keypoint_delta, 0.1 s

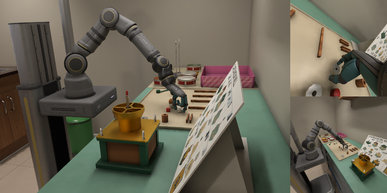R 132 381 1050, -1 100 0, 61 1 -79, 23, tips 13 14 104, 13 65 105, 5 36 62. Base. Camera 1203, -2 29 96, 100 6 0

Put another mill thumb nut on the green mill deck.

R500500500503500496497500503t500504500i500497500m500500500 B500500500
